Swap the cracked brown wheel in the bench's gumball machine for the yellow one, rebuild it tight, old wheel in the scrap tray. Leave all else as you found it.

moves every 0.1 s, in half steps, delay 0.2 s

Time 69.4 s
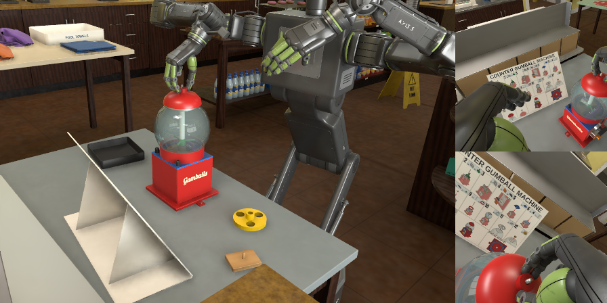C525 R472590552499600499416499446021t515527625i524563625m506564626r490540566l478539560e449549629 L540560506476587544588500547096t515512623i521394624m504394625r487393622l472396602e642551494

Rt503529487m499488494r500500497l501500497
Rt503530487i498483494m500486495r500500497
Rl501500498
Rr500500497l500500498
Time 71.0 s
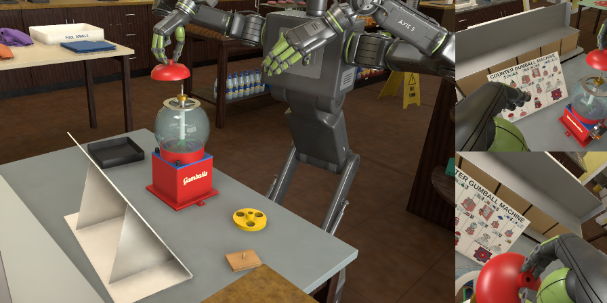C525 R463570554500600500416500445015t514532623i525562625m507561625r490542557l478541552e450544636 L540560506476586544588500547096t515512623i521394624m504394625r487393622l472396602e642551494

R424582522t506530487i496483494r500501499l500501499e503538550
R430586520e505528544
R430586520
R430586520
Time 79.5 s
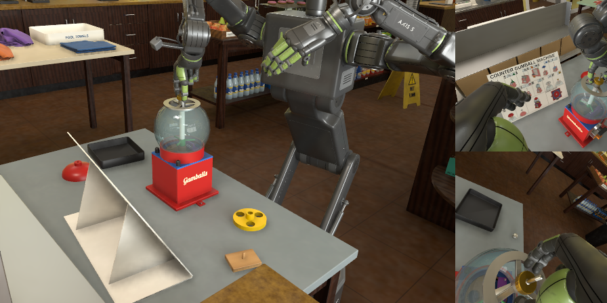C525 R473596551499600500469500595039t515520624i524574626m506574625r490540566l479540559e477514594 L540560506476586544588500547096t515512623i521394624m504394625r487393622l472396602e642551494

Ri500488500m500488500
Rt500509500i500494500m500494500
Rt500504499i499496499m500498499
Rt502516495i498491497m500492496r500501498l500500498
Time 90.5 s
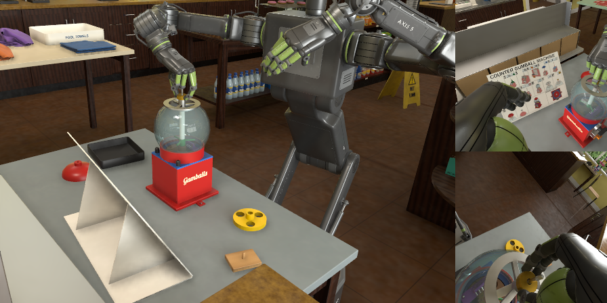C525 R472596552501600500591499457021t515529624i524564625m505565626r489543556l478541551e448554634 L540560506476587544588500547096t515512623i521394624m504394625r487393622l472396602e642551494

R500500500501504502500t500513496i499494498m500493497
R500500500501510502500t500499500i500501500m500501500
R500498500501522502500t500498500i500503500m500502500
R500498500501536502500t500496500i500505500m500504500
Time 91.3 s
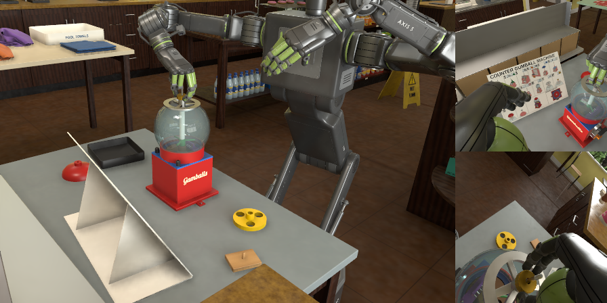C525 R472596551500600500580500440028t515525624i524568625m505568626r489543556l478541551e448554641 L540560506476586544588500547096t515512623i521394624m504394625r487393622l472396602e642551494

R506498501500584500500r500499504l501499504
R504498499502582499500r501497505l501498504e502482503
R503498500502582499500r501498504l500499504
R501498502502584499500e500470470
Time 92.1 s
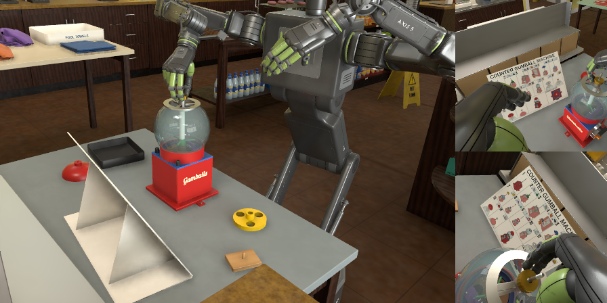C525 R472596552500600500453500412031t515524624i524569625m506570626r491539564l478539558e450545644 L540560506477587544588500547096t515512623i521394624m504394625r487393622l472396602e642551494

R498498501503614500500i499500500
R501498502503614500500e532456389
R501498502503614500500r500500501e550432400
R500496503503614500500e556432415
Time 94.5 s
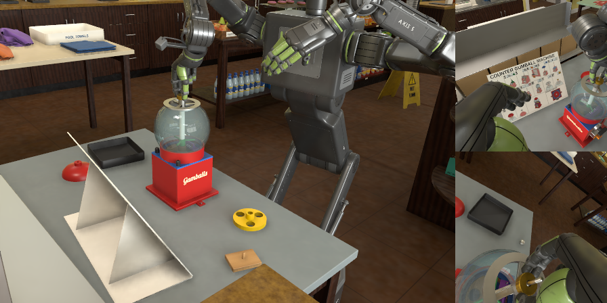C525 R472596552500600500451500587024t515525625i524563625m506565625r490540566l479539560e476513596 L540560506476586544588500547096t515512623i521394624m504394625r487393622l472396602e642551494

R502498506499388498500t499518495i499492497m500491497r500500497l501501497e438532571
R502500506499388498500t499520494i498489497m500490496r500500497
R504500505497390500500t499522493i498488496m500488495r500500497l500500498e443542590
R506500505498388501500t499525491i498487496m500487495r500500497l500500498
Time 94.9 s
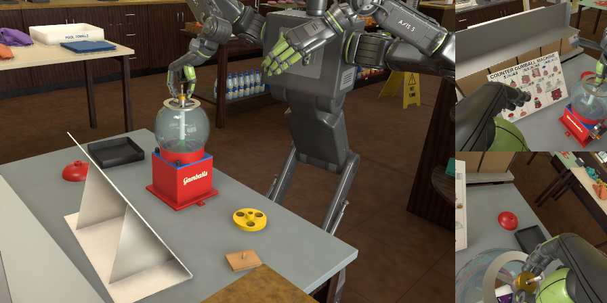C525 R472596551500600500404500528022t517527624i524564625m506564625r490540562l479539556e467515608 L540560506476586544588500547096t515512623i521394624m504394625r487393622l472396602e642551494

R505500506499388498500t499526491i498486495m499486494l500500498
R506500505499392498500t499525491r500501498l500501498
R506500505497398500500r500501498
R505498504497406500500e487548582
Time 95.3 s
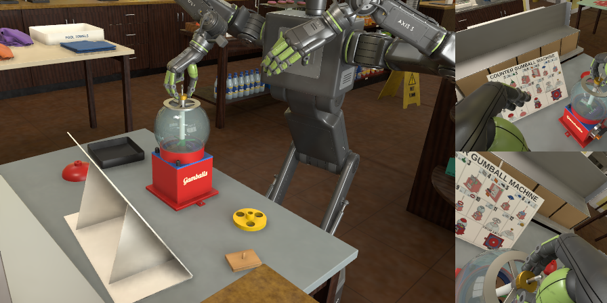C525 R472596551500600500415500448021t517529624i524564625m506565625r490540559l479540553e456525629 L540560506476586544588500547096t515512623i521394624m504394625r487393622l472396602e642551494

R504498505497416500500
R502498503499420498500m500484493r499501499l500501499
R501498502499424498500e491544524
R501498502497428500500e488552511
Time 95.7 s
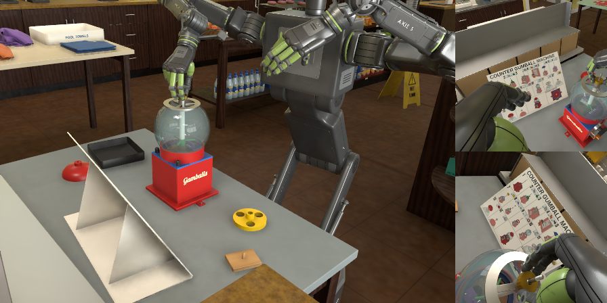C525 R472596551499600500469499405021t515529624i524564625m505565625r490541557l479540552e453535647 L540560506476587544588500547096t515512623i521394624m504394625r487393622l472396602e642551494

R498498501497426500500t501522493i498489496m500486494r500502499e486554495
R498498501500420500500t501517495i498491497m500489495e485554476
R498498501500416503500e485552464
R498498501500408503500t501520494i498489497m500488495
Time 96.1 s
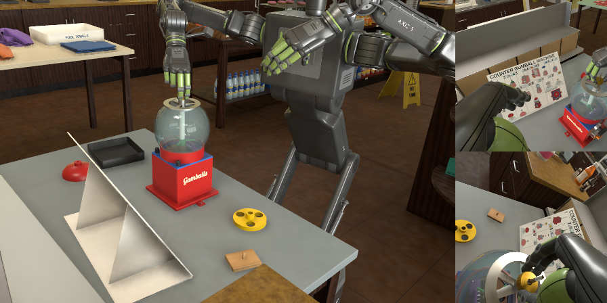C525 R472596552500600500526500403021t514528624i524563625m505565625r490542556l478541551e451545650 L540560506476587544588500547096t515512623i521394624m504394625r487393622l472396602e642551494

R498500501501398502500t500523492i498488496m500487494
R498498501500414500500t500526491i498486496m500485494
R498498501500456500500
hold
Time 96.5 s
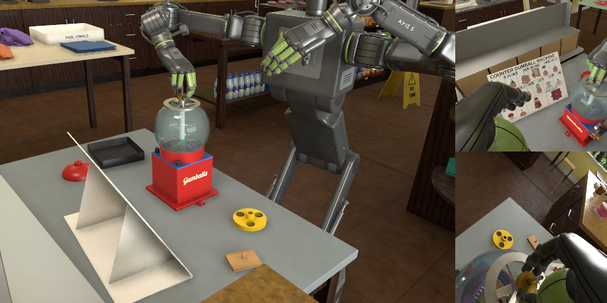C525 R473596552499600500575500434021t515528624i523564625m505564625r490543556l478541551e448553638 L540560506476587544588500547096t515512623i521394624m504394625r487393622l472396602e642551494

hold
hold
R498500501498504501500t500513496i499493498m500492497
R498500501498510501500t501500500i500501500m500499500
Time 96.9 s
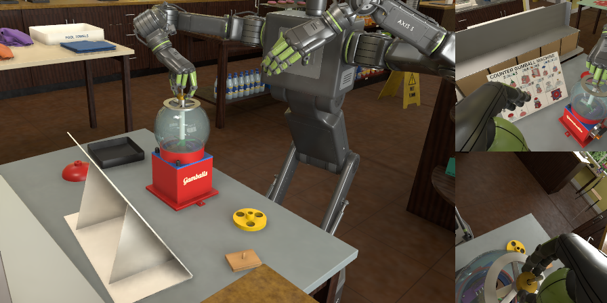C525 R473595552500600500591500459021t515528624i524563625m506564625r490543556l478541551e448554634 L540560506476587544588500547096t515512623i521394624m504394625r487393622l472396602e642551494

R498498501501522502500t500498500i500502500m500502500
R498498501501538502500t500496500i500504500m500504500
R500500500500566500500i500503500
R501498502500590500500e507490562
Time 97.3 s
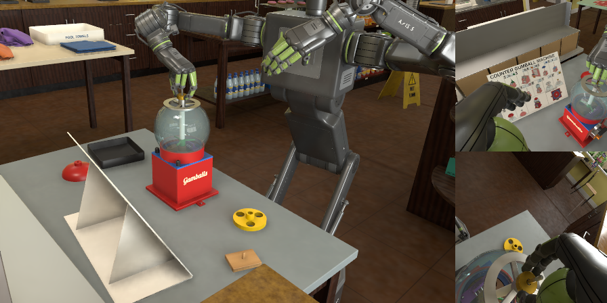C525 R472595552500600500588500452024t515526624i524565626m506566626r490543556l478541551e448554636 L540560506476587544588500547096t515512623i521394624m504394625r487393622l472396602e642551494

R504496505499594498500
R505496504499588498500i500501500m500501500r500499502l500499501e508482541
R506498501500582497500
R506498501502582499500l500500501
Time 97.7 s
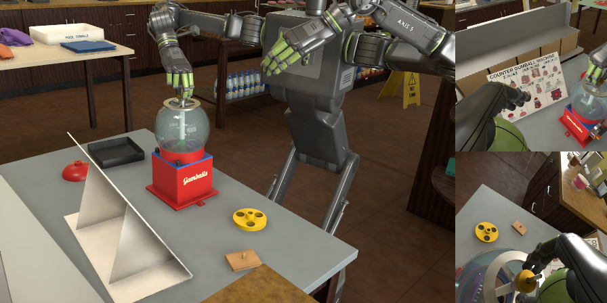C525 R472596552499600500553501415030t515523624i524568626m506568625r490543556l478541551e449552647 L540560506477587544588500547096t515512623i521394624m504394625r487393622l472396602e642551494

R503500500502582499500i500501500r500500502l500500503
R501498502502586499500t500501500e500470470
R501498502502590499500r500500502l500500503
R501498502501594502500r500500502
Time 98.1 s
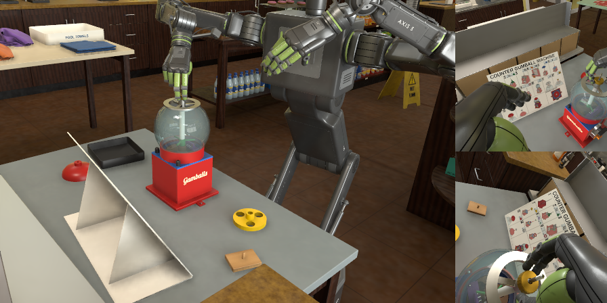C525 R472596552500600500485500401031t515523624i524569626m506569625r490542558l478541552e450549649 L540560506476587544588500547096t515512623i521394624m504394625r487393622l472396602e642551494

R501498502501602502500l501500502e505460404
R500498500503610500500r500500502
R498498501503614500500r500500502e520464383
R501500502503614500500r500500502l500500501e533456388
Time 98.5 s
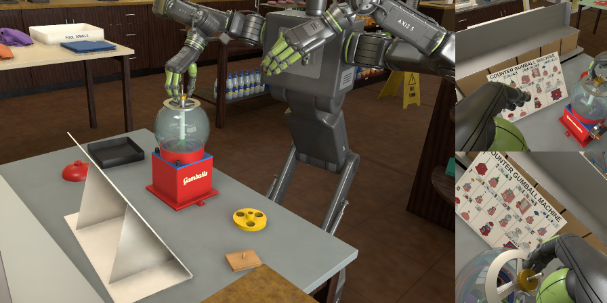C525 R472596552500600499424500435031t515524624i524570626m506570625r490542561l478541556e450541635 L540560506476587544588500547096t515512623i521394624m504394625r487393622l472396602e642551494

R501500502503614500500r500500502l500500501e549438398
R500498503502614499500r500500502l500500501e556436415
R500494503500616500500e554448429
R500496503500608500500r500499501l500499501e546466441
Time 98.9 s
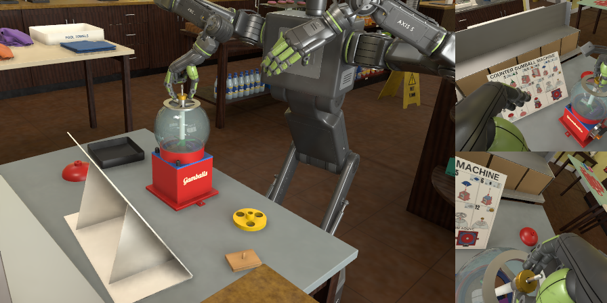C525 R472596552500600499400500502031t515524624i524570626m506570625r490542563l478541557e457531612 L540560506477587544588500547096t515512623i521394624m504394625r487393622l472396602e642551494

R498498501500586500500r500499501e532482459
R498498501500566500500e520494473
R500498503502556499500r500499501l501500501e538468474
R498496504500550500500l501500501e561444472
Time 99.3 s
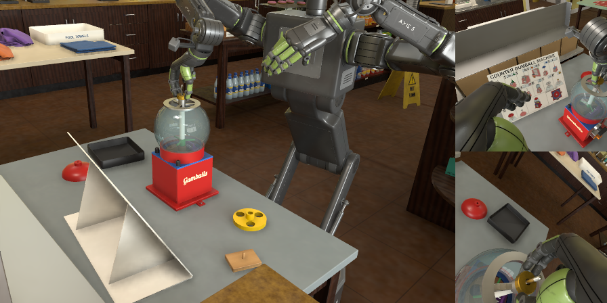C525 R473596551499600499438500579031t515524624i524570626m506570625r490541565l478540558e467522600 L540560506476586544588500547096t515512623i521394624m504394625r487393622l472396602e642551494

R498494501498530501500r500499501e546460481
Rr500500501l500499501
hold
hold
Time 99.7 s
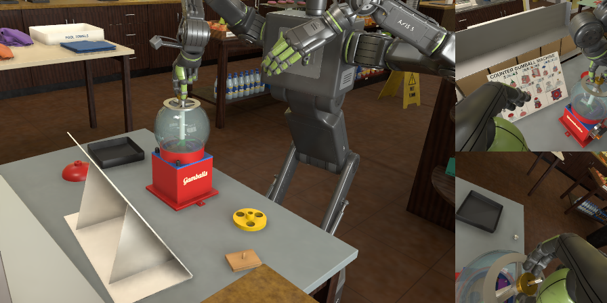C525 R472595551499600500469500595031t515524624i524570626m506570625r490540566l479540559e476514595 L540560506476586544588500547096t515512623i521394624m504394625r487393622l472396602e642551494

hold
hold
Rt500509500i500494500m500495500
R501500504500496500500
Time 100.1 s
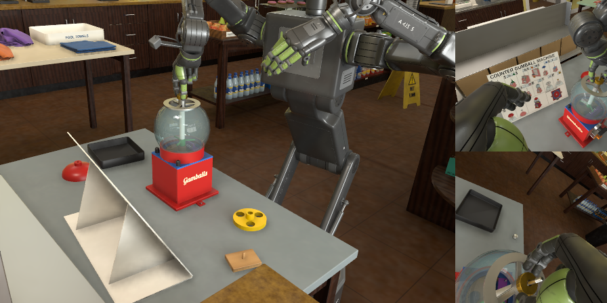C525 R472595551499600500469500595031t515524624i524570626m506570625r490540566l478539560e476514595 L540560506476587544588500547096t515512623i521394624m504394625r487393622l472396602e642551494

R501500504500490500500t500499500i500494500m500495500
R499498506500486500500t500502499i500499499m500499499
R499500506499476498500t501513496i499495498m500495498r500500498l501500498
R500500503499462498500t502525492i498491497m500491496r500500497l501500497
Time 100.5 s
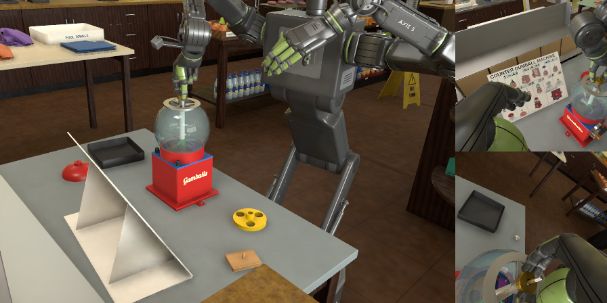C525 R473595551499600500466500594025t515526625i524565626m506566626r490540566l478539560e476514595 L540560506476586544588500547096t515512623i521394624m504394625r487393622l472396602e642551494

R501498504500434500500t502531489i498488496m500488495
R502498506500404500500i498488496r500500497l501500497e482494539
R502500506500390500500r500500497e455514556
R500500507500386500500t500528490i498487496l501500497e437534570
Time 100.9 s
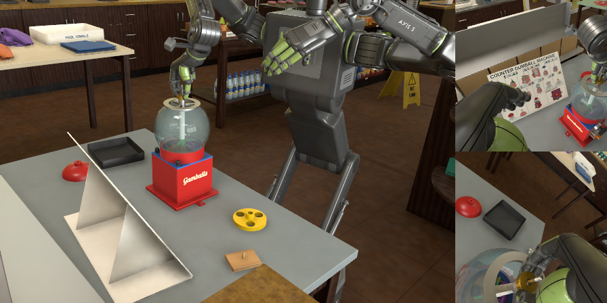C525 R473596551500600500431500573021t517528624i524564625m506564625r490540564l479539557e476512598 L540560506476586544588500547096t515512623i521394624m504394625r487393622l472396602e642551494

R500500507498388501500t499527490r500500497
R502500506497388500500l500500498e444542589
R504500505499388498500
R504500505500388500500t498527490r500501497l500501498
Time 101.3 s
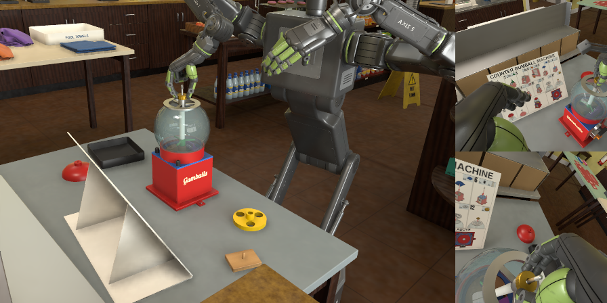C525 R472595551500600500400500498021t518529624i524564625m506565625r490540560l480539554e465516612 L540560506476586544588500547096t515512623i521394624m504394625r487393622l472396602e642551494

R504500505498390501500
R504500505497394500500
R504500505497404500500
R502498503497414500500t500525490m499486494r499501499l500501499e492540563
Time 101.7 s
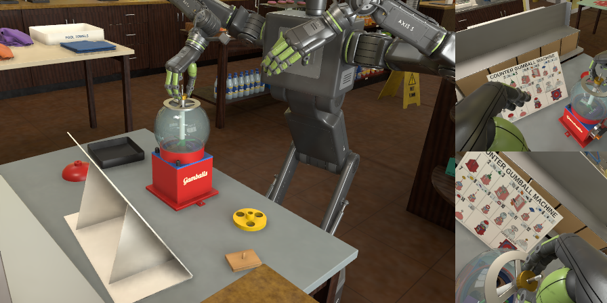C525 R472595551500600500426500433021t516530624i524564625m506566625r491541558l479540552e455527635 L540560506476586544588500547096t515512623i521394624m504394625r487393622l472396602e642551494

R501498502497420500500
R500498500496424501500e492544526
R500498500496426501500e488552511
R497498500498426501500t501519494i498491497m501490497r500502499l500501500e486552495
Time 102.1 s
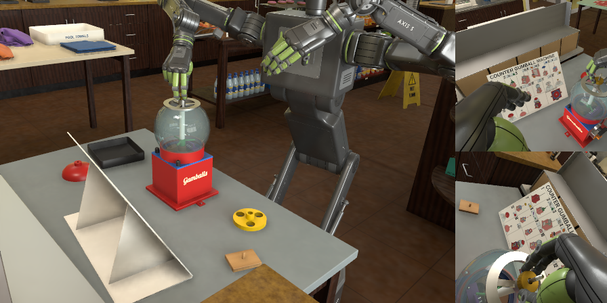C525 R472595552499600501491500400021t514530624i524564625m505566625r490541556l479541551e453537649 L540560506476587544588500547096t515512623i521394624m504394625r487393622l472396602e642551494

R497498500500420503500t501518495e485554476
R497498500500414503500t501521493i498490497m501489496e484554459
R497500500500406503500t501524491i498488496m500488495
R497500500500398500500t501527490i498487496m499487495
